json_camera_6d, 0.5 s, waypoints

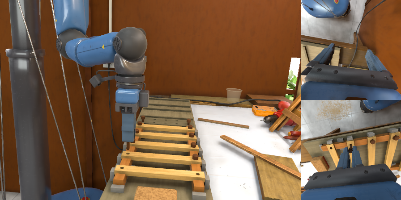R -54 88 644, -4 97 24, 9 -23 97, 13. L -71 -135 1445, -4 97 23, 9 -22 97, 94. Base. Camera 349, 4 -97 -24
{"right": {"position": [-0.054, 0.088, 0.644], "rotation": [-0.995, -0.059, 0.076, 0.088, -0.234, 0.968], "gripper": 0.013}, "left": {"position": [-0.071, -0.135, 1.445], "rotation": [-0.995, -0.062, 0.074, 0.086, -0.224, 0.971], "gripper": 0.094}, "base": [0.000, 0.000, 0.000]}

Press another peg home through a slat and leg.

{"right": {"position": [-0.055, 0.113, 0.650], "rotation": [-0.995, -0.058, 0.077, 0.088, -0.234, 0.968], "gripper": 0.000}, "left": {"position": [-0.071, -0.135, 1.445], "rotation": [-0.995, -0.062, 0.074, 0.086, -0.224, 0.971], "gripper": 0.094}, "base": [0.000, 0.000, 0.000]}
